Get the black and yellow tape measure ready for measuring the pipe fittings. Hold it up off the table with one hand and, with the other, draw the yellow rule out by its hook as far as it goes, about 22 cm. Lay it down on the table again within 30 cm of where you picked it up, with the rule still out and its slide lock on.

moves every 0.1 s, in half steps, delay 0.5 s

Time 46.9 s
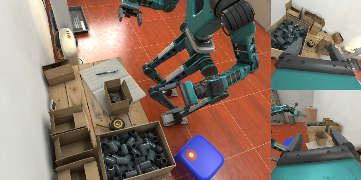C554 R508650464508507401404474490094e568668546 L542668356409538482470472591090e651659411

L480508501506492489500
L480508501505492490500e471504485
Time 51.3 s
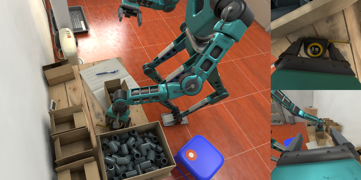C554 R508650464508507401404474490094e568668546 L498728352495598483404500530090e570651369

L500500500500500500496
hold
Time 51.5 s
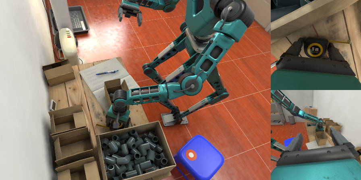C554 R508650464508507401404474490094e568668546 L498728352495598483404500530086e570651369

L500500500500500500496
hold
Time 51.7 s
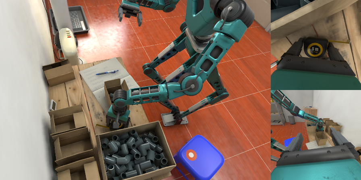C554 R508650464508507401404474490094e568668546 L498728352495598483404500530084e570651369

hold
hold
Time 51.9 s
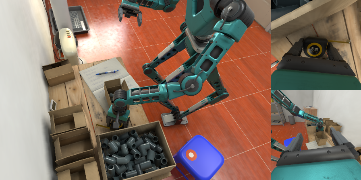C554 R508650464508507401404474490094e568668546 L498728352495598483404500530080e570651369

hold
R494504490504500502460 L499484498498502501500
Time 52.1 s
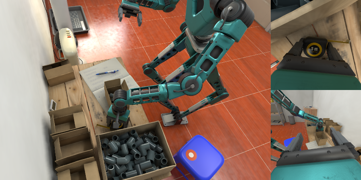C554 R508650464508507401404474490094e568668546 L498728352495598483404500530077e570651369

R487510479507498505460 L495464497498506504500
R481514466511498509460 L491438492497512505500
R473518457515498511460 L488416492494516508500
R465524445520498511460 L485402495492520509500
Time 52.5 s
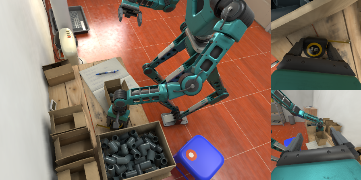C554 R508650464508507401404474490094e568668546 L498728352495598483404500530077e570651369

R460528436523496514466 L486398502492524512500
R458530433524496516500 L488406516491528514500
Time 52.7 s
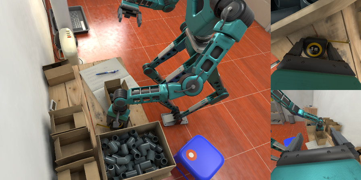C554 R507651463508509401404473489091e568668546 L497726352494598483405500531077e571651368

R456530432524498516500 L490420528489532515500
R456530432524498516500 L492438539488532516500
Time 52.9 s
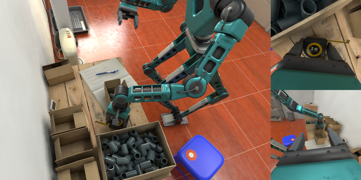C554 R504653458509514401405470487073e564667544 L496718351490598481407498536077e573650365

R456530432526496517500e446474441 L494452548488530516500
R456530435526496517500 L495462555489530515500
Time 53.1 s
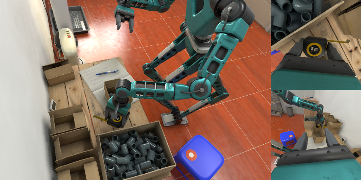C554 R500656452509523403407467483055e558666541 L495707351485597479410495544077e576647361

R456530432524496516500 L496470559489532515500
R456528435524498516500 L498480565488532516500
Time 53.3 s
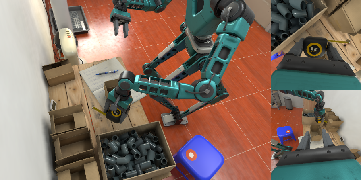C554 R496659444510532406410463478037e551664536 L493697353477595477416492554077e578645357

R459528438524498516500 L501488568488530516500
R464524447520498514500 L501492565491528514500
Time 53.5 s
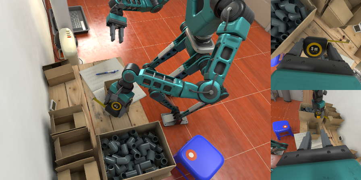C554 R491663437508541409412460473034e544661531 L493690358468592476424490565077e581643354

R470518457515498511500 L502496557492524512500
R479514470511498506500 L500500543495518510500
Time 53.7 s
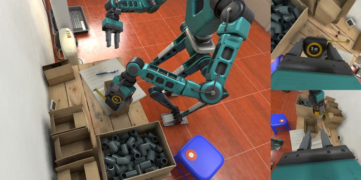C554 R486666429507550414416457468034e538658524 L492686364460589476433489574077e583643353

R487508479508500506500 L501500528497512505500
R492504488 L500500516497506503500
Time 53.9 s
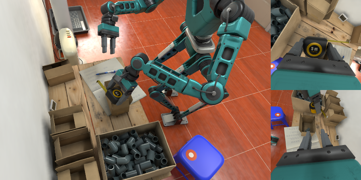C554 R481669422505558419419455462034e533653516 L492685372452584477443490582077e585644353

L500500506498502501500
hold
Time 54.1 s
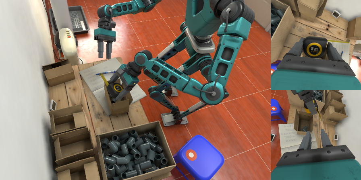C554 R477672415503565424422454457034e528646507 L492684380444580480455490589077e586645354

R500500500 L500498500
hold
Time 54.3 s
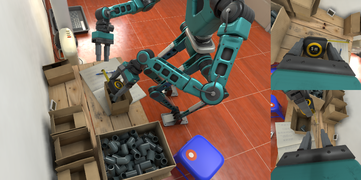C554 R475673413502567426423454456034e527644505 L492684383442579482458490590077e586646354

hold
R504506489
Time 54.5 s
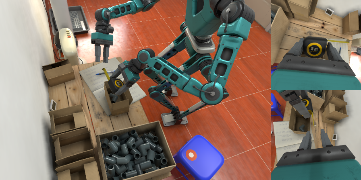C554 R475673412501568427424453456034e527643503 L492684384441578482460491591077e586646354

R507514475500498500500
R510518462499496498500
R510522460
R508518464
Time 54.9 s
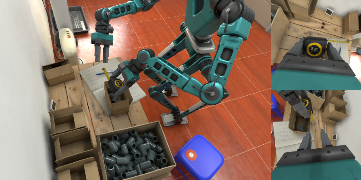C554 R475673412501568427423453456034e527643503 L492684384441578482460491591077e586646354

R506512473499498498500
R504506486
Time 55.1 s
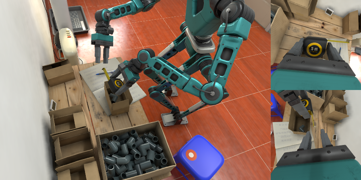C554 R475674410501568427423453456034e527643503 L492684384441578482460491591077e586646354

hold
hold
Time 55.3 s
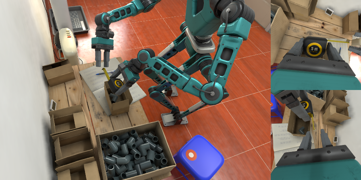C554 R476677406503567426424454455034e527642499 L492684384441578482460491591077e586646354

R500500500501500502466
hold
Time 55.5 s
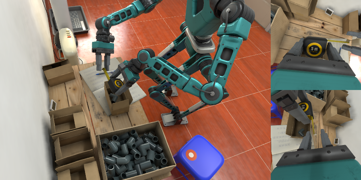C554 R477679402503567426424454454034e528640495 L492684384441578482460491591077e586646355

R500500500
hold
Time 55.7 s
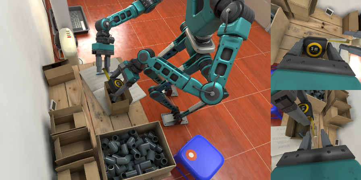C554 R478679401504567426424454454034e528639493 L492684384441578482460491591077e586646355

hold
hold
hold
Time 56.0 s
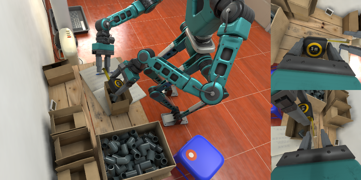C554 R478679401504567426424454454034e528639493 L492684384441578482460491591077e586646354

hold
hold
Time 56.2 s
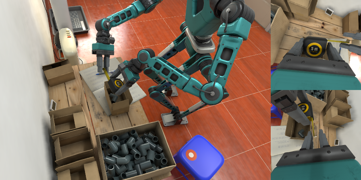C554 R477679401504567426424454454015e528639493 L492684384441578482460491591077e586646354

hold
L504500502497508500500
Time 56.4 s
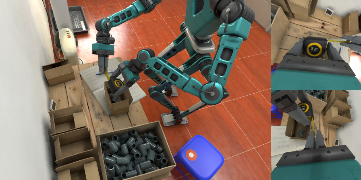C554 R478679401504567426424454454009e528639493 L492684384441578482460491591077e586646355

L505502503493516498500
L507504505490518498500
L507504505492518497500
L507502505495512497500
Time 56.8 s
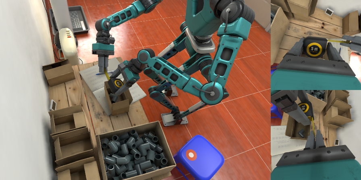C554 R478679401504568426424454454009e528639493 L492684384441578482460491591077e586646355

hold
hold
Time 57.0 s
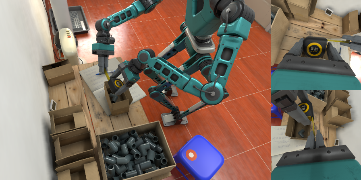C554 R478679401504568426424454454009e528639493 L492684384440578482463492592077e586646354

R499498498500502500500
hold
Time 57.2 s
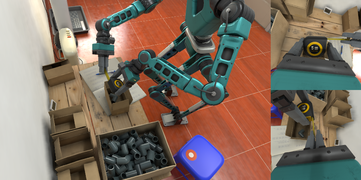C554 R478679401504568426424454454009e528640493 L492685384440578483468495595078e587645353

hold
L498500501504494502500
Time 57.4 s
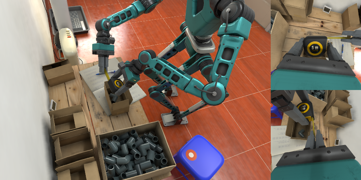C554 R478680401504568426424454454009e528640493 L493685384440578484470497595078e587644353

L497498500508484503500
R499498498 L495494497510480502500
L495494497510480502500
L497496497507486502500
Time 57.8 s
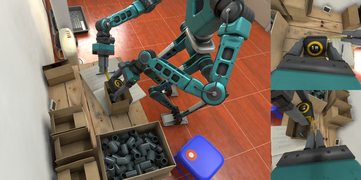C554 R478680401504568426424454454009e528640493 L493685384440578484470497595078e587644353

L499498498504494502500
L500500500
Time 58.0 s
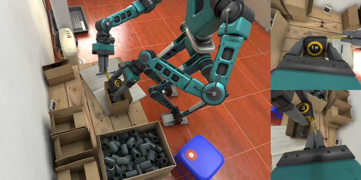C554 R478679401504568427424454453009e528639493 L493685385440578484467494594078e587645353

L500500500501498502506
hold
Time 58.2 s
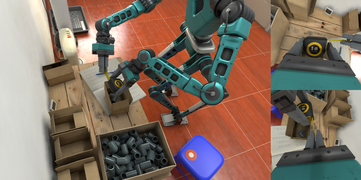C554 R478679401504568427424454454009e528639493 L492684384441578482461491591077e587646354

hold
L502498499500500500490
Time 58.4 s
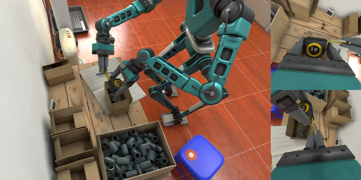C554 R478679401504568427424454454009e528639493 L492684384441578481457489590077e586647355

hold
hold
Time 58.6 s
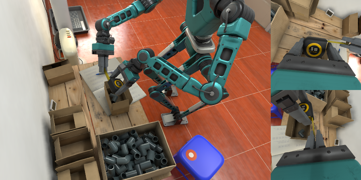C554 R478679401504568427424454454009e528639493 L492684384441578481457489590077e586647355

L501500502
L503500503497508500500
L505502503493516498500
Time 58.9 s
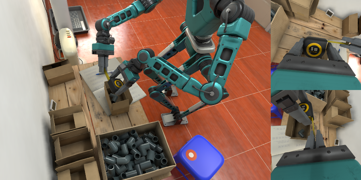C554 R478679401504568427424454454009e528639493 L492684384440578481457489589076e586647355

L508504506492520497500
L508504506492520497500
L507502505493514498500
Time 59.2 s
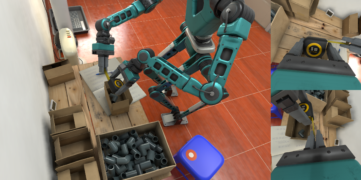C554 R478679401504568426424454454009e528639493 L492684384440578481457489590076e586647355

hold
hold
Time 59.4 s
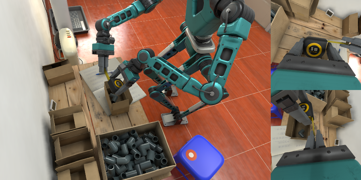C554 R478679401504568426424454454009e528639493 L492684384440578481458490590076e586647355

L508502506496512498500
L510504505492518497500
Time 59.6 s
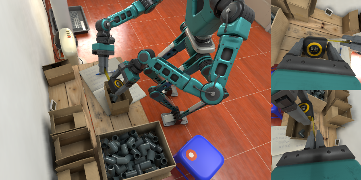C554 R478680401504568426424455454009e528640493 L492684384440578482463493593077e587646354

hold
hold
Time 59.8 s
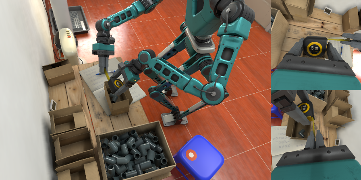C554 R478680401504568426424455454009e528640493 L492684384440578483466495594077e587645354

hold
R487492509
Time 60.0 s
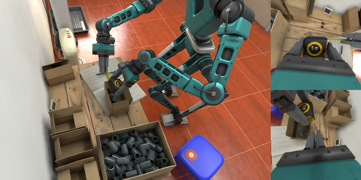C554 R478680401504568426424454454009e528640493 L492684384440578483467495594077e587645354

R480490523
R472488538 L508504509500508497500
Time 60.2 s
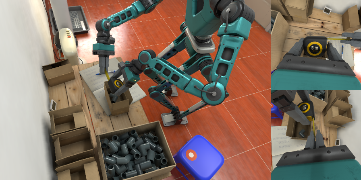C554 R478680401504568427424455454009e528640493 L492684384439578483470497595077e587645353

R467488547 L509504508500506497500
R462488557e491504532 L508504506
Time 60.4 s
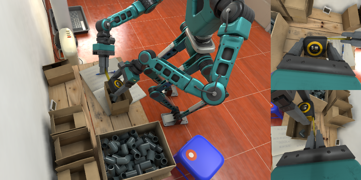C554 R478680401505568427424455454009e528640493 L492684384439578483470498596077e587645353

R460488564e491504532
R459488565 L507504508499506498500
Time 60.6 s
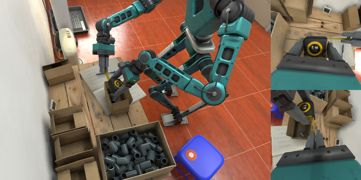C554 R478680402505568427424455454009e528640494 L492684384439578483471497596078e587645353

R459488565 L505502506
R460488564
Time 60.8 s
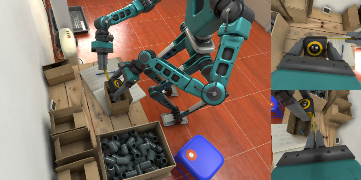C554 R476679406505568427424455453009e527640497 L492684384439578484470497595078e587645353

R463488561
R468490552
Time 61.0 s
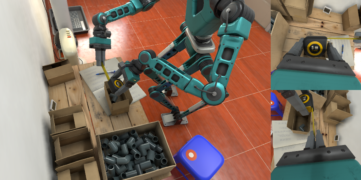C554 R472678412505568427424455453009e526641500 L492684384439578483469497595078e587645353

R473492539
R480494528
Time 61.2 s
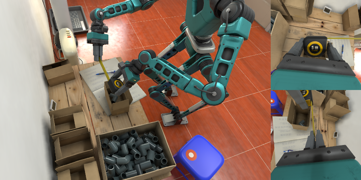C554 R469678420505568426424455453009e525641504 L493685384440578483469496595078e587645353

R485494519 L505502506
R489496509
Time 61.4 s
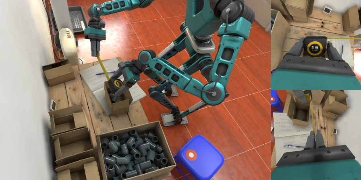C554 R465677427505568426424455454009e523640508 L493685384440578483468496595078e587645353

hold
hold
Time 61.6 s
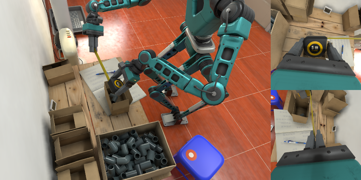C554 R462676432505568426424455454009e522639511 L493685384440578483468496595078e587645353

L503500497503498500500
L500498497508490501500
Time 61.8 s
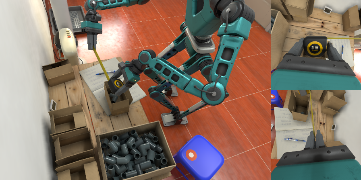C554 R460676436505567426424455454009e522638512 L493685384440578483468496595078e587645353

L498496494510484502500
R492498507 L498496494510486502500
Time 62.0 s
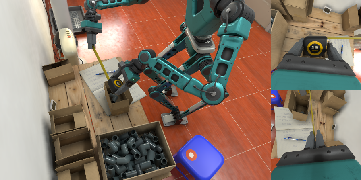C554 R460675436505568426424455453009e521638512 L492685385440578483468496595078e587645354

L500498494506492500500
hold
hold
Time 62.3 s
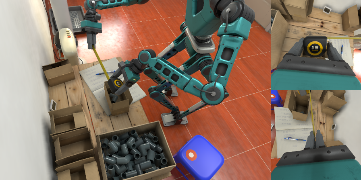C554 R459675436505568426424455453009e521638512 L492685385440578483467495594078e587646354

R498500501498502501521
R499500498
